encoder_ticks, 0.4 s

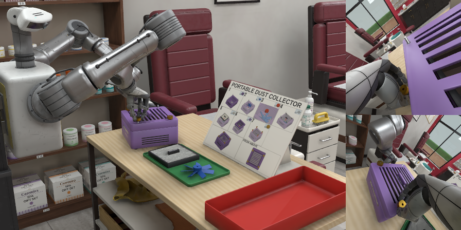R joints 116 43 -100 123 -113 58 -85, 481 10 141, 0 0 -100, 94 34 0, 17, tips 15 32 134, 25 64 135, 7 67 135, -11 46 60. L joints 101 58 -119 101 -122 39 -94, 651 228 16, 0 0 -100, -100 0 0, 33, tips 14 -25 134, 26 -73 135, 7 -74 135, -11 -45 67. Torso joints 645. Base. Camera -277 -1427 669, 52 80 -31, 84 -55 -1
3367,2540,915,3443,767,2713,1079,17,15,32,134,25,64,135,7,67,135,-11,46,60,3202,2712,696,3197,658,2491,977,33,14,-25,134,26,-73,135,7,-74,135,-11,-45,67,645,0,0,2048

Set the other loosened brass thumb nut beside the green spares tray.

3411,2559,918,3459,823,2756,1128,2,16,40,132,25,62,135,7,62,133,-11,46,60,3268,2755,681,3219,751,2469,863,31,14,-27,134,26,-74,135,7,-74,135,-11,-44,71,645,0,0,2048
